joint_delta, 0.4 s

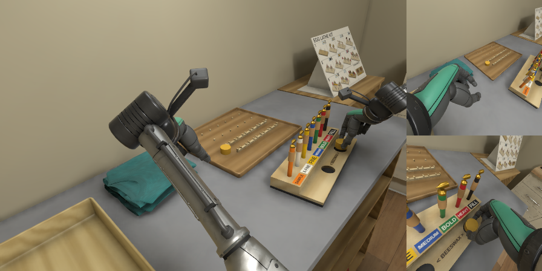R joints 143 47 -100 131 79 -107 141, 498 -151 49, 22 13 -97, 51 -86 0, 19, tips 15 23 124, 14 69 125, 7 46 63, -10 43 56, -22 42 51. L joints 133 64 -82 66 126 -85 2, 610 336 194, -19 -54 -82, -94 35 -1, 8, tips 15 -31 124, 16 -63 125, 6 -44 74, -10 -40 66, -22 -39 60. Torso joints 70. Base. Camera 255 637 489, 66 -57 -48, -68 -73 -7

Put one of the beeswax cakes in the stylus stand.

R492500494503490504505485t501512497i502489498m500499501r500500500l500500500 L500500500500500500500499t500500500i500500500m500500499r500500500l501500500 B500500500
